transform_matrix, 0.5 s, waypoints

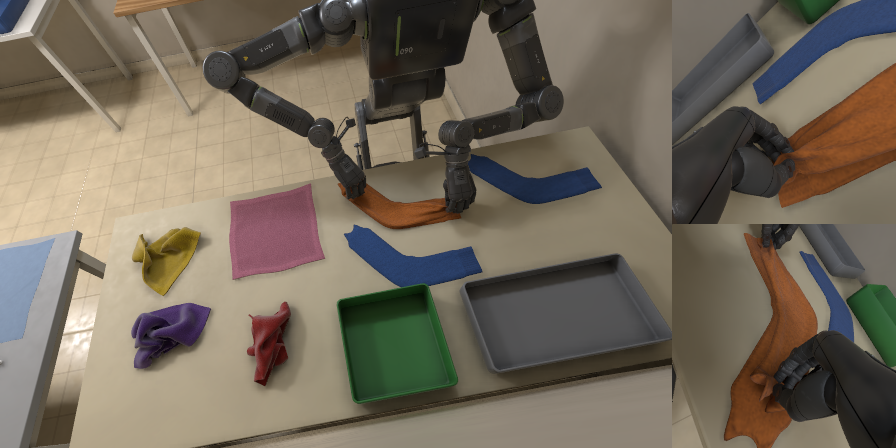R 289 -242 21, 0 0 -100, 80 60 0, 0, tips 16 44 122, 21 60 125, 4 57 125, -12 56 122, -28 58 109. L 414 27 21, 0 0 -100, -100 -1 0, 0, tips 16 -45 121, 21 -59 125, 4 -57 124, -12 -56 122, -28 -58 109. Base. Camera 920 -311 910, -50 -1 -87, 15 98 -10
right matrix: -0.595 0.803 -0.001 0.289 0.803 0.595 -0.003 -0.242 -0.002 -0.002 -1.000 0.021; gripper: 0.000; thumb: 0.016 0.044 0.122; index: 0.021 0.060 0.125; middle: 0.004 0.057 0.125; ring: -0.012 0.056 0.122; little: -0.028 0.058 0.109
left matrix: 0.009 -1.000 -0.004 0.414 -1.000 -0.009 -0.001 0.027 0.001 0.004 -1.000 0.021; gripper: 0.000; thumb: 0.016 -0.045 0.121; index: 0.021 -0.059 0.125; middle: 0.004 -0.057 0.124; ring: -0.012 -0.056 0.122; little: -0.028 -0.058 0.109
base: 0.000 0.000 0.000

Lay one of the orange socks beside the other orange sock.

right matrix: -0.595 0.804 -0.002 0.282 0.804 0.595 -0.002 -0.247 0.000 -0.003 -1.000 0.021; gripper: 0.027; thumb: 0.015 0.025 0.124; index: 0.021 0.068 0.125; middle: 0.004 0.069 0.125; ring: -0.012 0.069 0.122; little: -0.028 0.071 0.110
left matrix: 0.009 -1.000 -0.004 0.414 -1.000 -0.009 -0.003 0.027 0.003 0.004 -1.000 0.021; gripper: 0.026; thumb: 0.015 -0.025 0.124; index: 0.021 -0.068 0.125; middle: 0.004 -0.069 0.125; ring: -0.012 -0.069 0.122; little: -0.027 -0.071 0.109
